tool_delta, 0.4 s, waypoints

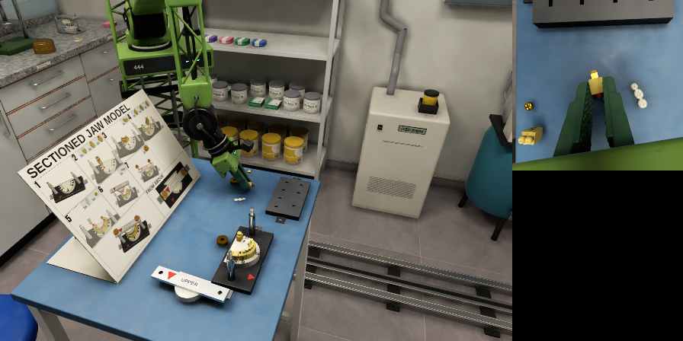R -25 633 831, 50 87 -3, -7 0 -100, 14. Base. Camera 1513, 0 57 82, 100 1 0

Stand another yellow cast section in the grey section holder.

R517504482487484514486 B500499500
